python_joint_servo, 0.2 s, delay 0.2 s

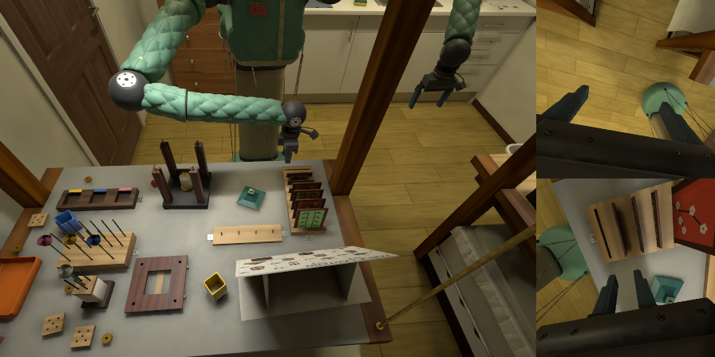R joints 75 28 -100 116 -109 81 4, 587 34 147, 0 -1 -100, 100 -6 0, 26. L joints 16 108 -39 126 91 -63 28, 479 599 283, 0 0 -100, 0 -100 0, 110. Torso joints 830. Base. Camera 1317 -161 937, -62 10 -78, 12 99 3
right.servo_j([1.315, 0.483, -1.738, 2.019, -1.910, 1.421, 0.075])
right.gripper.move(0.026)
left.servo_j([0.287, 1.880, -0.678, 2.201, 1.595, -1.092, 0.480])
left.gripper.move(0.110)
torso.move(0.830)
base.move(0.000, 0.000, 0.000)

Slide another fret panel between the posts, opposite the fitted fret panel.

right.servo_j([1.260, 0.346, -1.760, 1.882, -1.958, 1.388, 0.090])
left.servo_j([0.287, 1.881, -0.677, 2.205, 1.594, -1.092, 0.483])
